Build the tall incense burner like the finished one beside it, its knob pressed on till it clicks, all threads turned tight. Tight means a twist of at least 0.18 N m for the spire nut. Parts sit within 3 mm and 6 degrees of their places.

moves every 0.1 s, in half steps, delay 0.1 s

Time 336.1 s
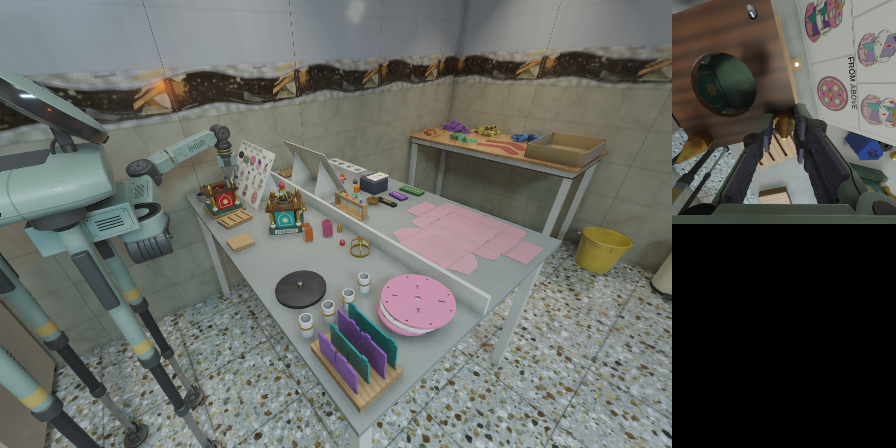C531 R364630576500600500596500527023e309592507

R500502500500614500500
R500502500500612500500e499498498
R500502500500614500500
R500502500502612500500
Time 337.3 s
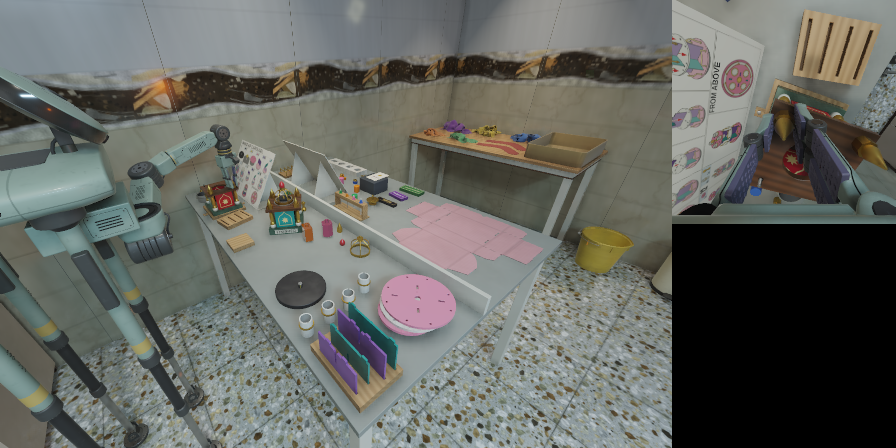C531 R364630576500600500436500424023e309594508

R500502500500612500500
R500502500500614500500
R500502500500612500500
R500502500500598500500
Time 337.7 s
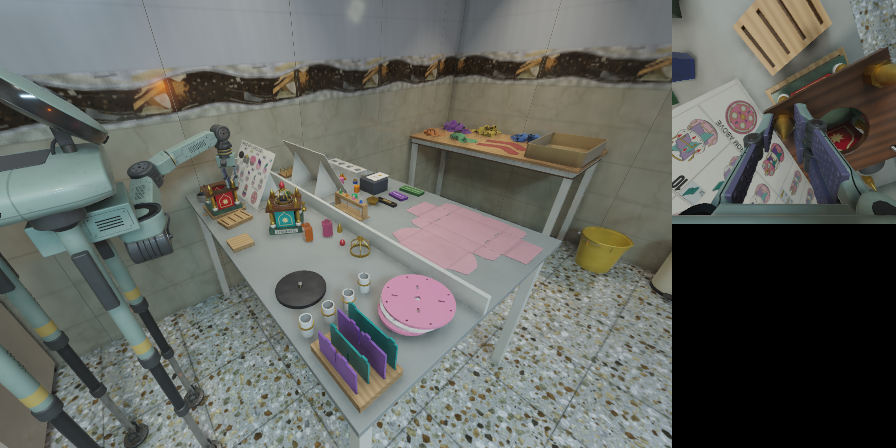C531 R364630576500600500400500497023e309593508

R500502500500554500500
hold
hold
R500502500500498500510
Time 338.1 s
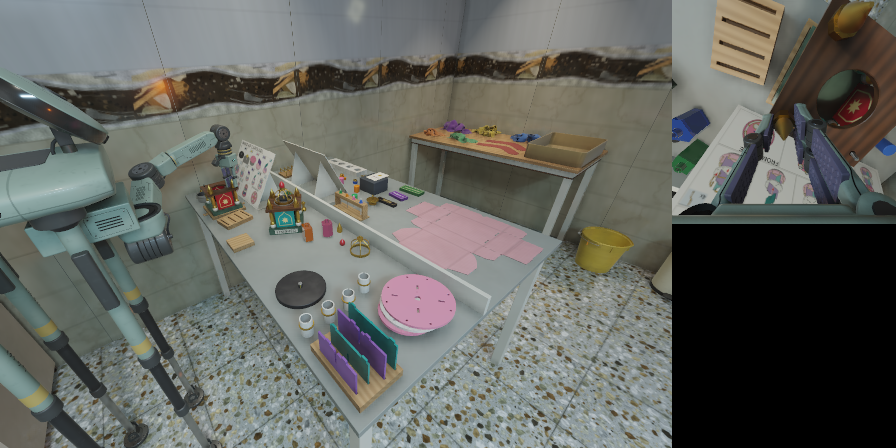C531 R364630576500600500409500541023e309595509

hold
hold
hold
R500498500500498500500
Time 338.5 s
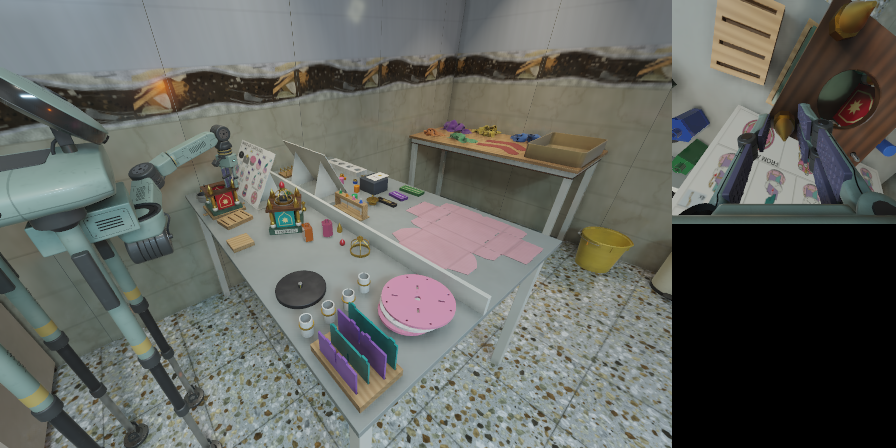C531 R364631576500600500409500541034e309595509

R500500500500462500500
R500500500500416500500
R500500500500392500500
R500498500500386500500
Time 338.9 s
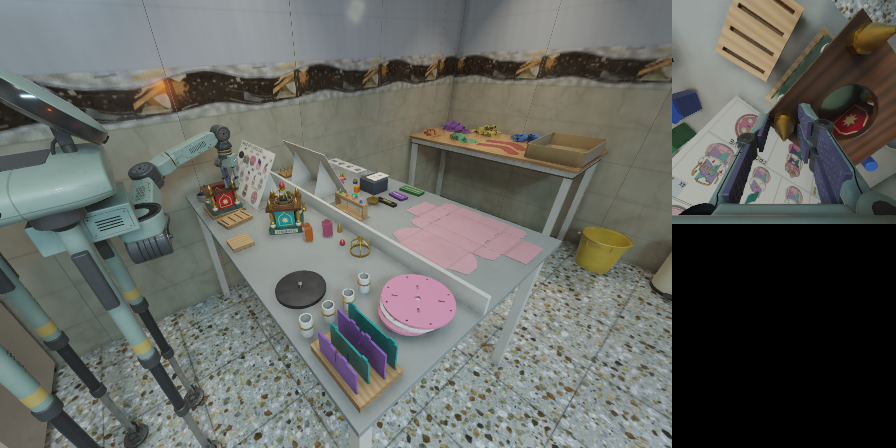C531 R364631576500600500401500511034e309594508

R500498500500384500500
R500500500500388500500
R500500500500384500500
R500500500500388500500
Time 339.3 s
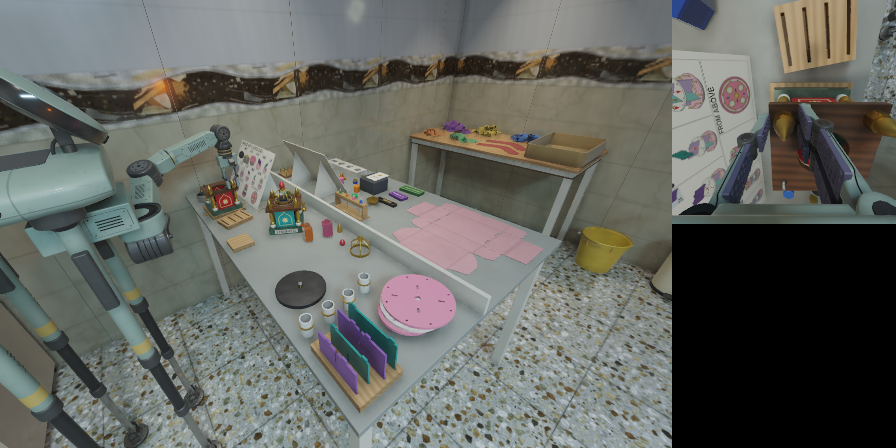C531 R364631576500600500427500432034e309591508

R500500500500386500500e502478492
R500500500500384500500
R500498500500384500500
R500500500500386498500
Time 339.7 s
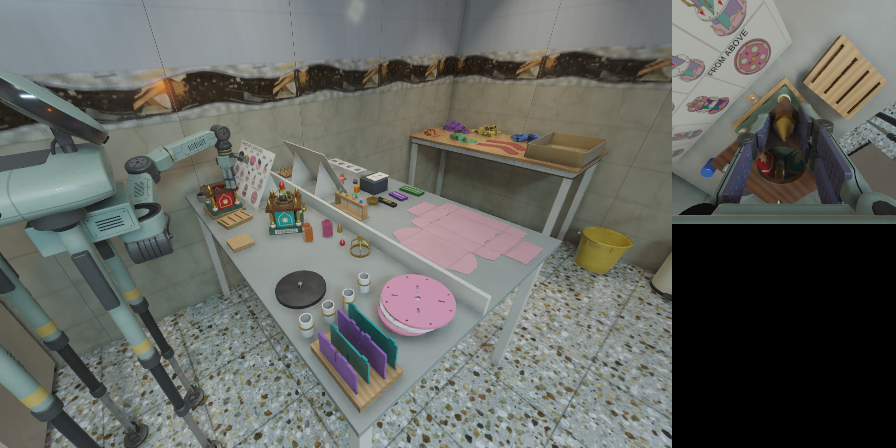C531 R364630576500600500502500400034e310587506

R500500500500384498500
R500500500500386500500
R500500500500386500500e498502500
R500500500500386500500
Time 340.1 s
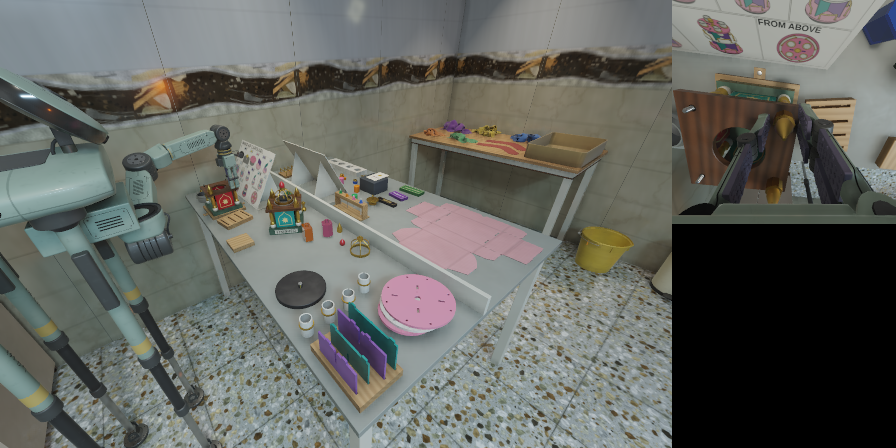C531 R364630576500600500577500437034e310584505

R500502500500386500500e500504502
R500498500500388500500e500506502
R500500500498388500500
R500500500498384500500e502494499
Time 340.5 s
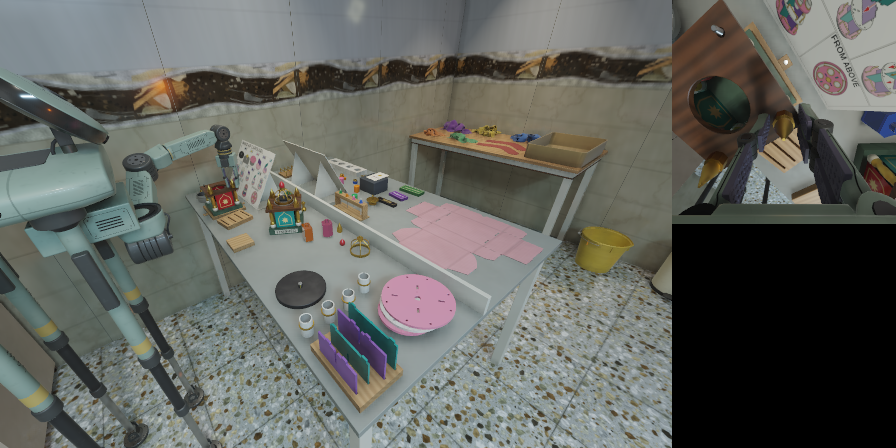C531 R364630576500600500599500516034e310585505

R500500500500384500500e500502502
R500500500500388500480
R500500500500426500500
R500500500500470500500
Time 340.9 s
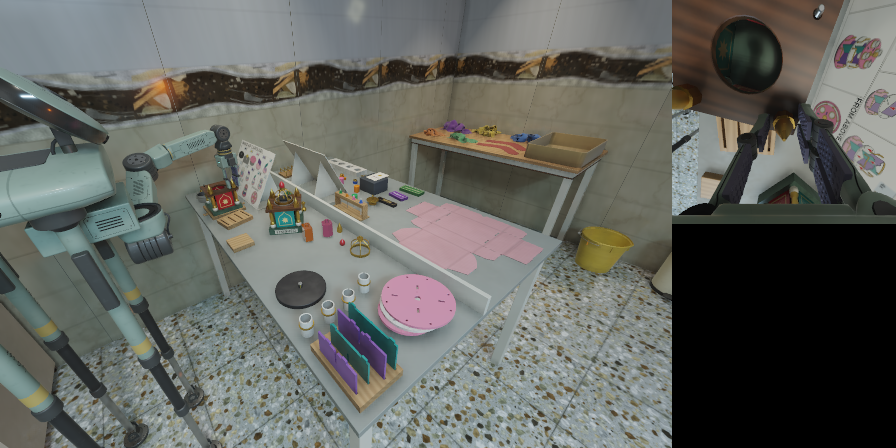C531 R364631576500600500552500585033e310584505

hold
hold
hold
hold
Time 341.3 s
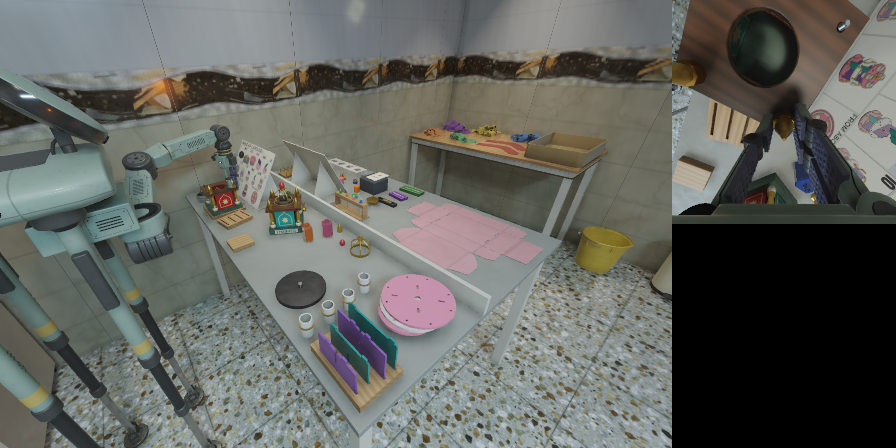C531 R364630576500600500540500592024e310583504

hold
R500500500500504500500
R500500500500538500500
R500500500500582500500
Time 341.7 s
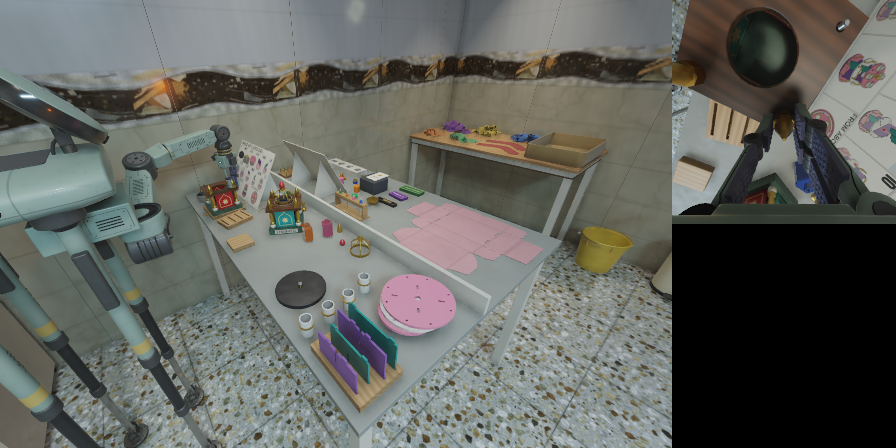C531 R364630576500600500541500591023e310583504

R500500500500602500500
R500500500500608500500
R500500500500610500500
R500500500502610500500
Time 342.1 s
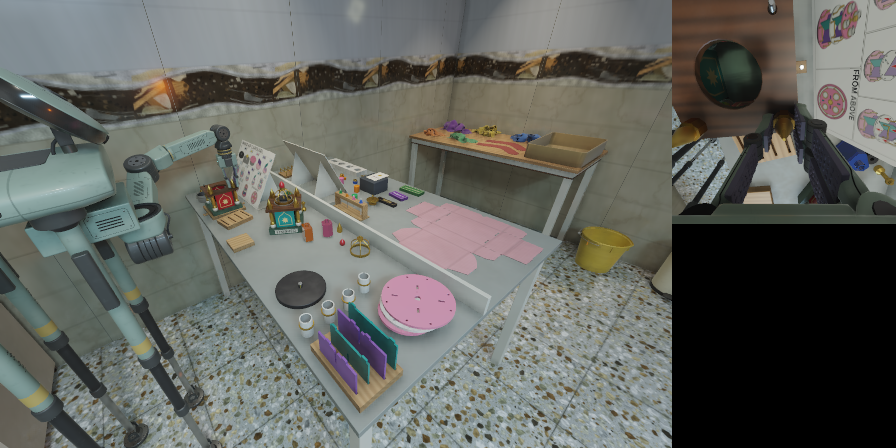C531 R364630576500600500590500543023e310587506

R500500500502610500500
R500500500500610500500
R500500500500612500500
R500500500500612500500
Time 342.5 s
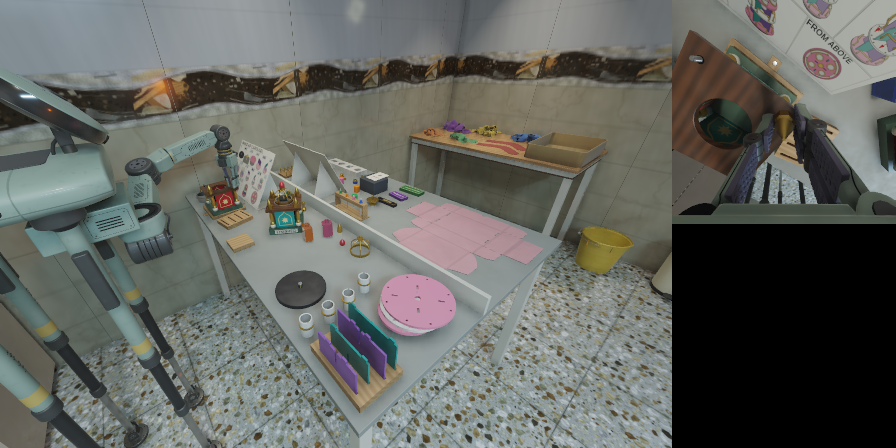C531 R364630576500600500593500464023e309590507

R500500500500610500500
R500502500500612500500
R500502500500610500500
R500502500500612500500e500500500
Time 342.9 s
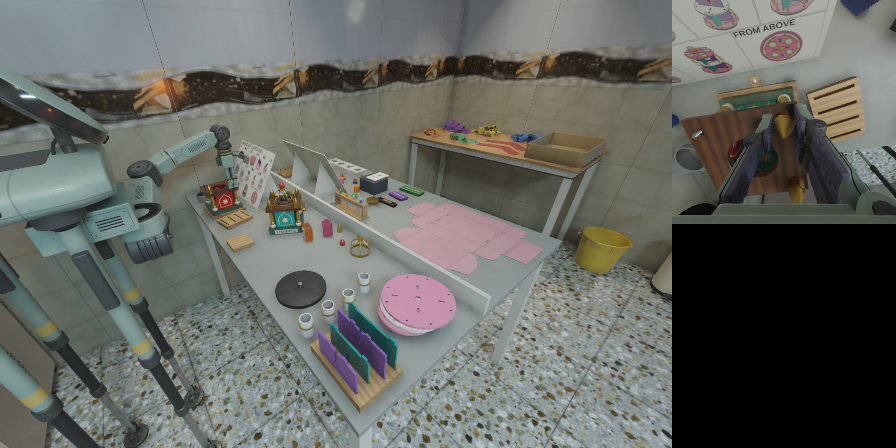C531 R364630576500600500537500407023e309593508

R500502500500612500500
R500502500500612500500e499498498
R500502500500596500500
R500502500500578500500
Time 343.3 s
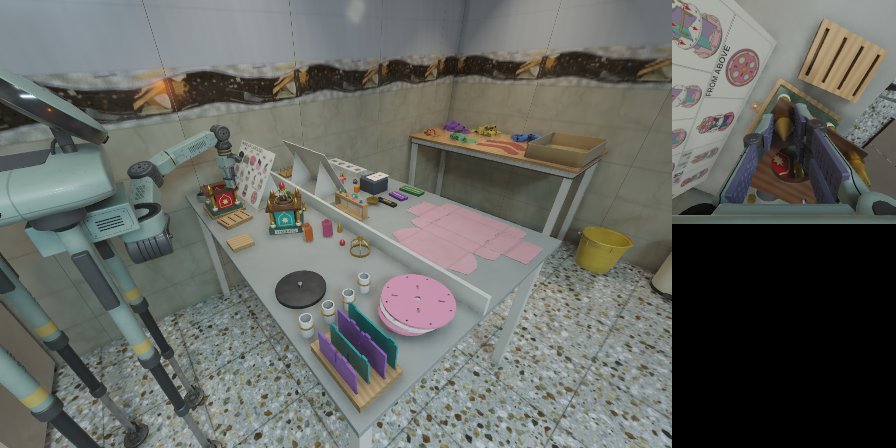C531 R364631576500600500456500410023e309593508

R500500500500558500500
R500500500500544500500
R500500500500532500500
R500500500500524500500
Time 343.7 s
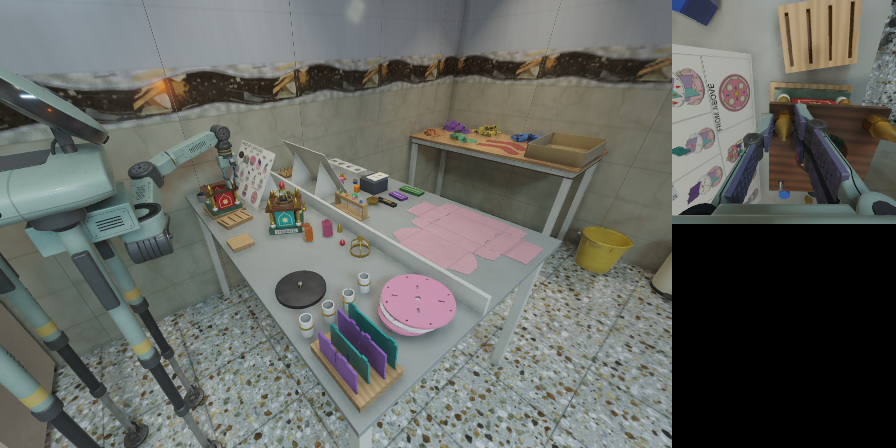C531 R364631576500600500420500440023e309594508

R500500500500514500500
hold
hold
R500500500500504500515
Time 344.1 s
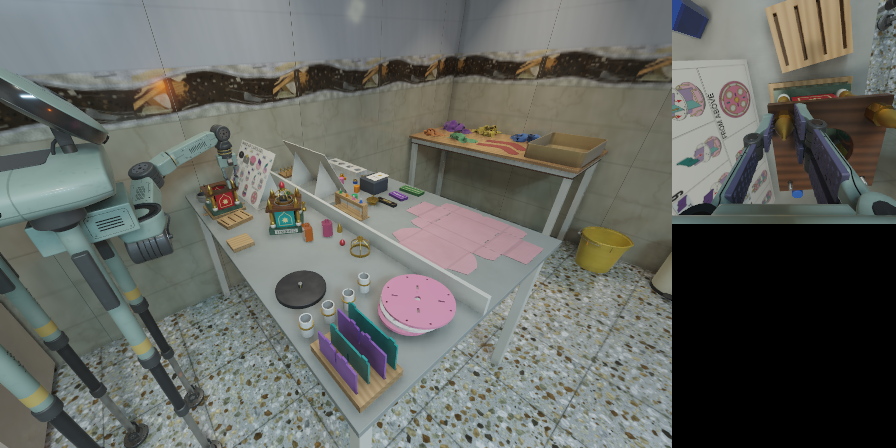C531 R364631576500600500415500448023e309594509

hold
hold
hold
hold
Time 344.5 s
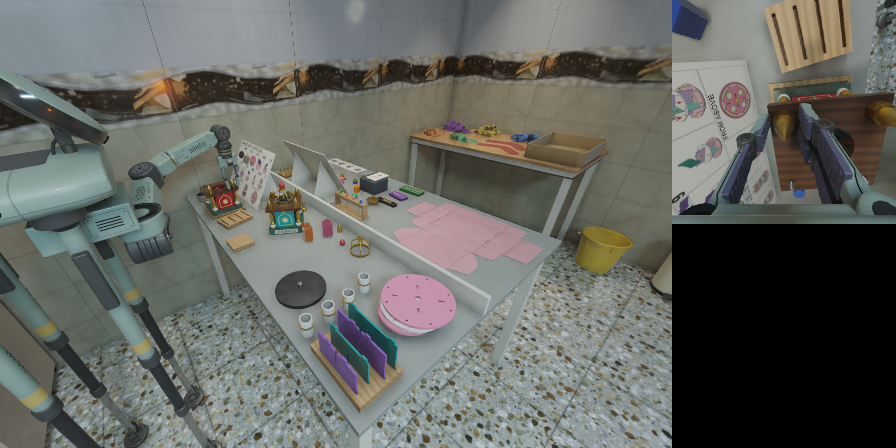C531 R364631576500600500414500449038e310594509

hold
R502484499
R509442496502496500500
R525414490502492500500
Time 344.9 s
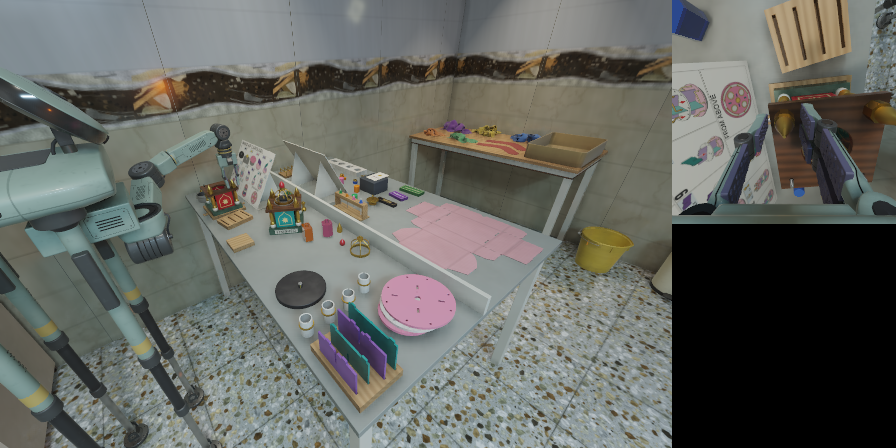C531 R365628576500600500414500449039e310594509

R554426481504488501500
R583456473504482501500
R603478466505476503500
R615486461507472504500
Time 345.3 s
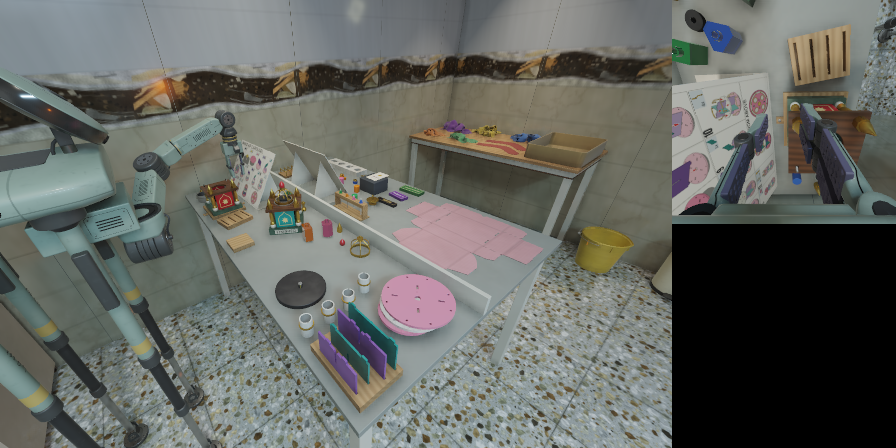C531 R375615572499600502419501441039e318585509

R615490461508470502500
R617490459506470500500
R620492458506472501500
R619492460508472502500
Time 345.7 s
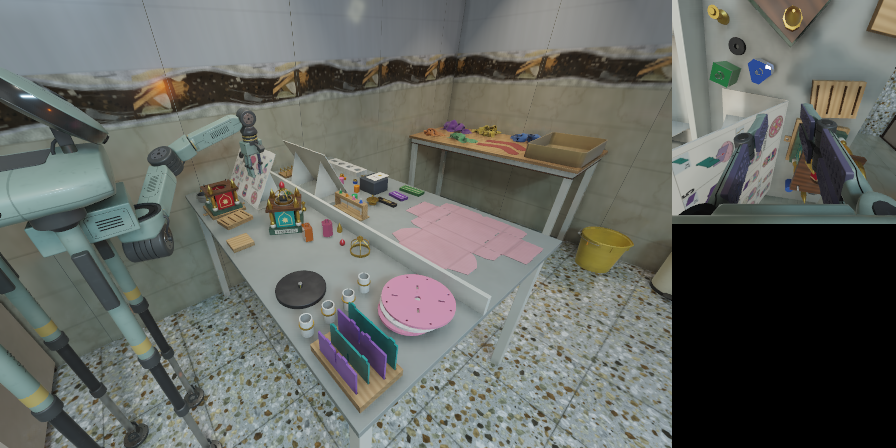C531 R400612563496600507434503425039e332581511

R619490460508472500500
R615490461509472498500
R617490459509472498500
R617492459508470500500
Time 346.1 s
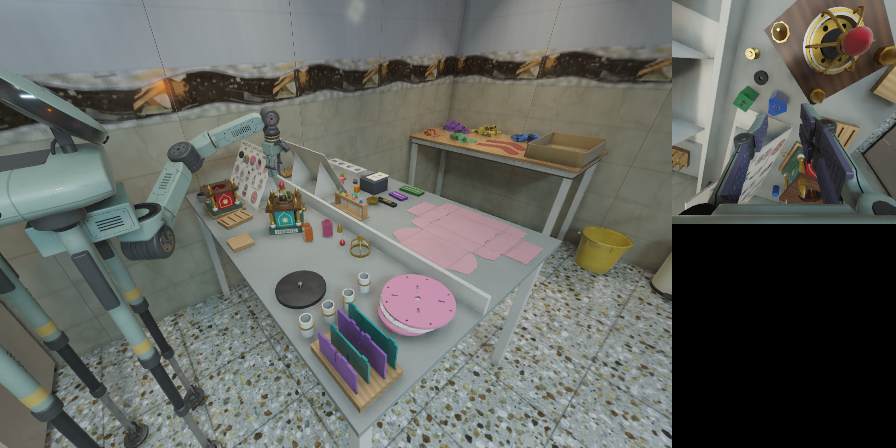C531 R429610553493599512453507412039e352577510

R616496459509470498500
R612506456507470496500
R601524449501468494500
R599542442498466491500
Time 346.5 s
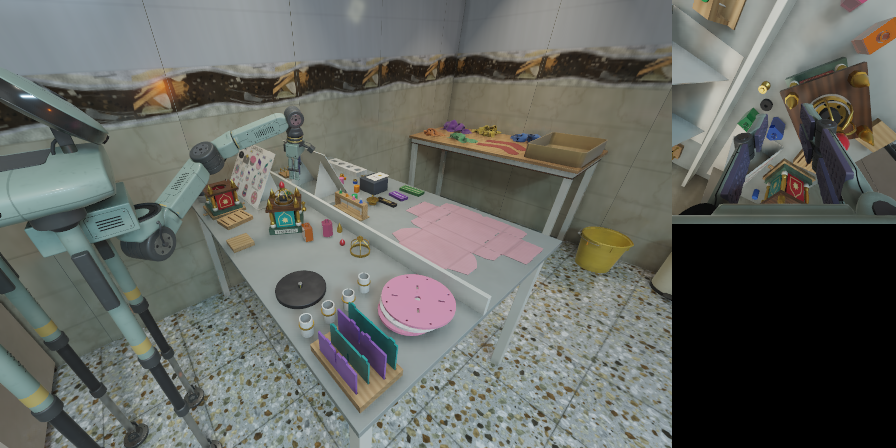C531 R453610543491599515474512404039e375577505

R591554441497464489500
R585560439494464490500
R588564436492462490500
R586564435492462490500
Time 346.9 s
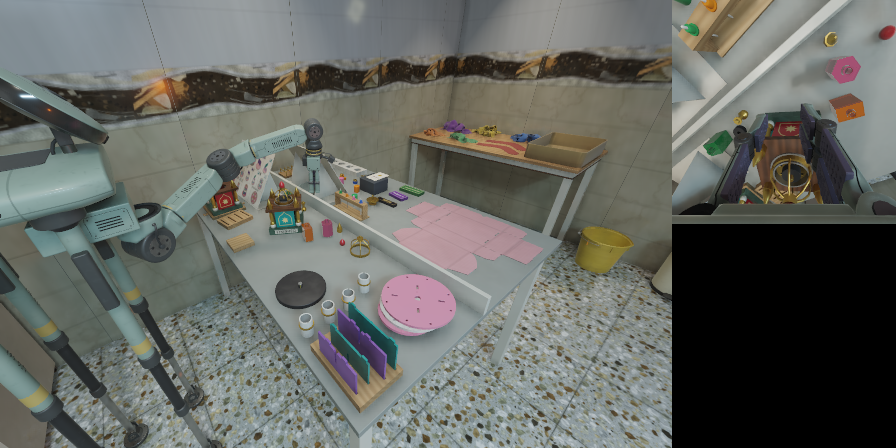C531 R471620532494599510499510401039e391583501

R586564435492462490500
R581566440492464492500
R570570450493470494500
R551568463495478495500
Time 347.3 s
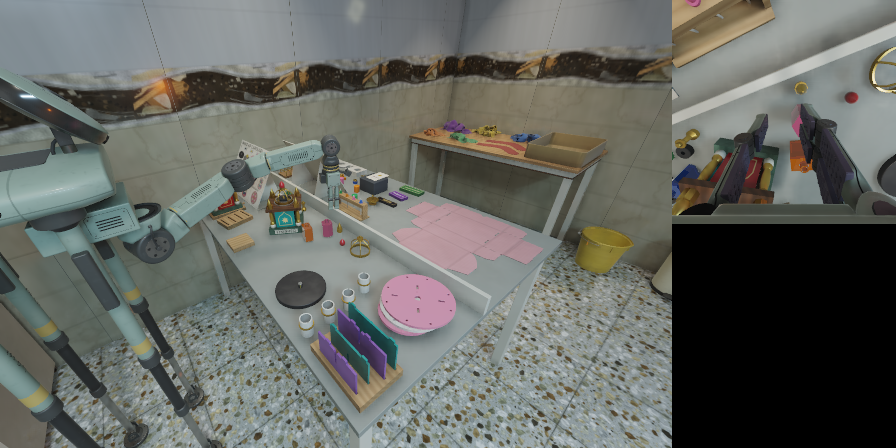C531 R491636516498600502529502404039e404591495

R527556482497488497500
R510538494
R502516499
R500504500
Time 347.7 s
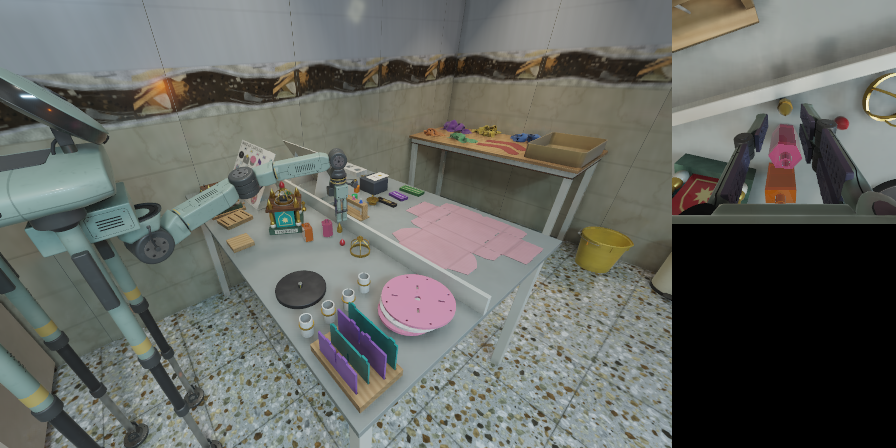C531 R496647512499600500537500407039e409598493

hold
hold
R499528498500498500500
R499556498
R498566500
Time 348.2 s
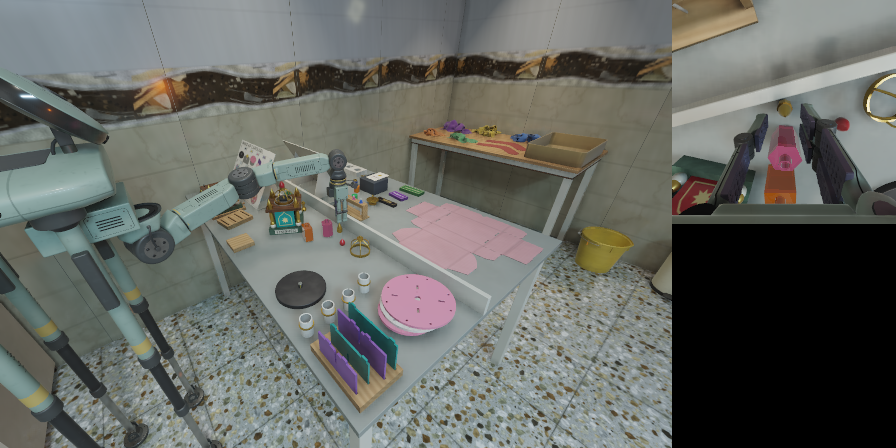C531 R496649512500600500537500407039e409599494

R500552500
R500534500
R500520500500500498475
R500512500
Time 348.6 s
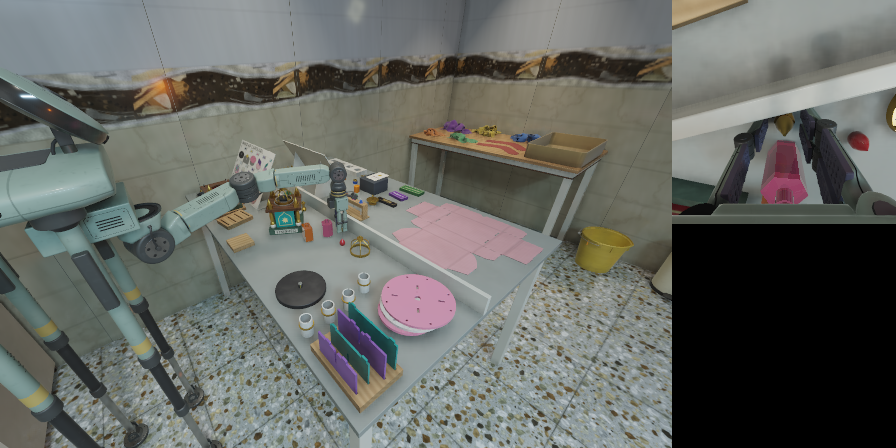C531 R496660512500600500537500407039e407604496

hold
hold
hold
hold
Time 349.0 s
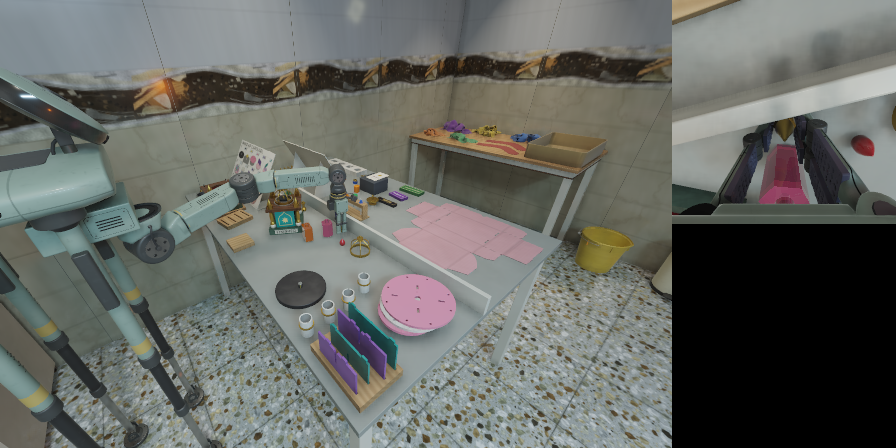C531 R496662512500600500537500407024e407605497

hold
hold
hold
hold
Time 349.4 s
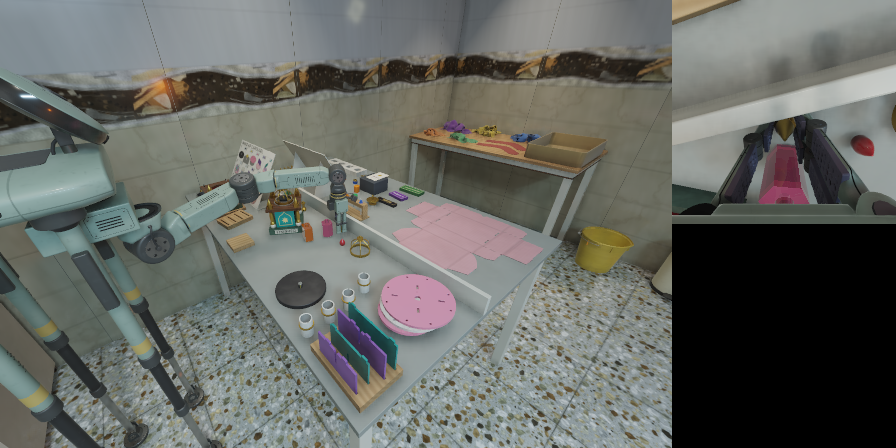C531 R496662512500600500537500407023e407605497

R500448500
R498398500500498500500
R491382504500494500500
R482398514500486500500
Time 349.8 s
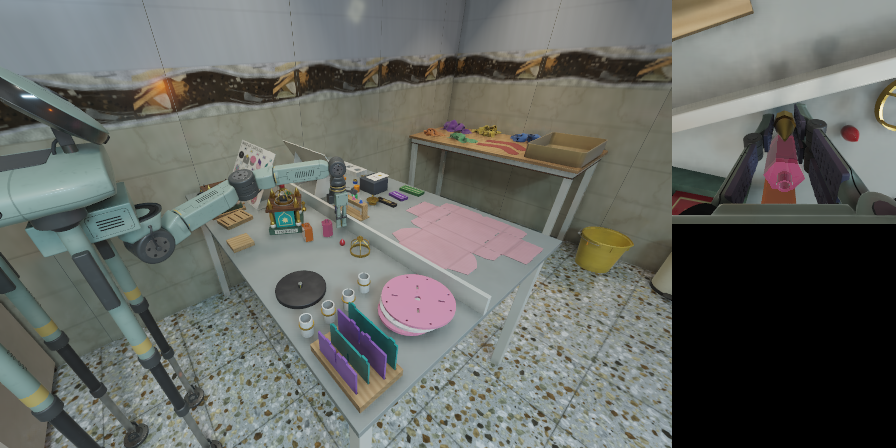C531 R496651512501600500538500408023e407599495

R463414534502472499500
R440426549502456499500
R425438561503444497500
R419448566503440495500
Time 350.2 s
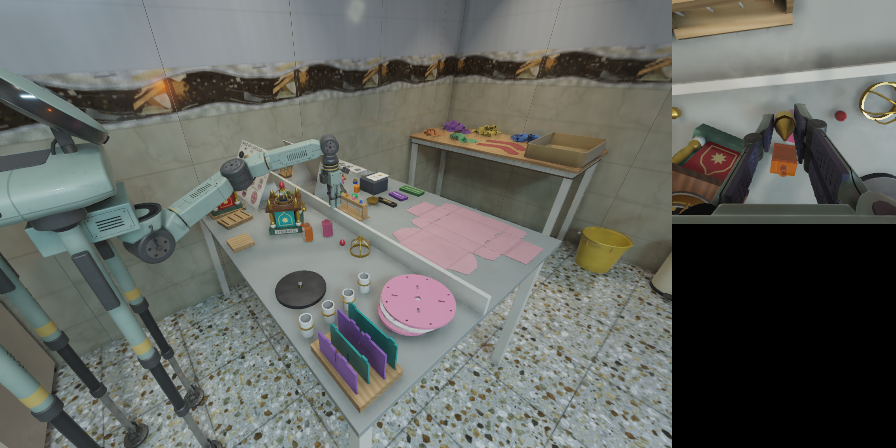C531 R488632519502600502556501417023e401590497

R417452568503438495500
R417450568501438494500
R416448570501436494500
R417450568500438494500
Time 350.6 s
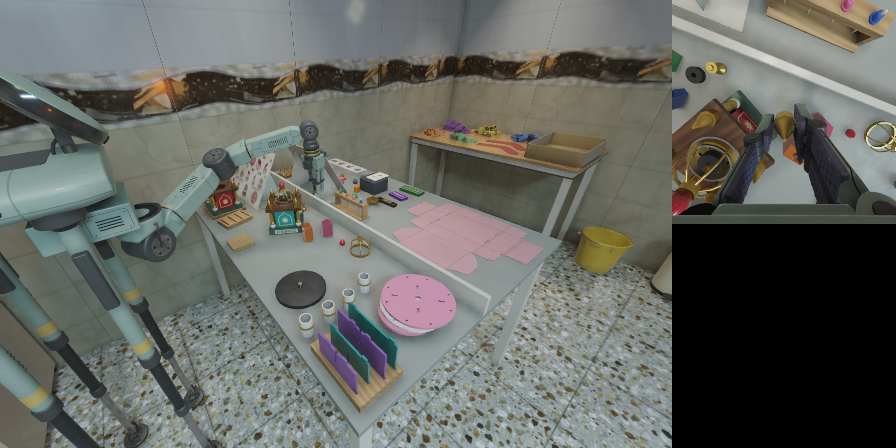C531 R470620533505600506587499451023e384582504

R413456560500438494500
R408464553500438494500
R399478542497438495500e413496519
R389490530495436497500e404502519
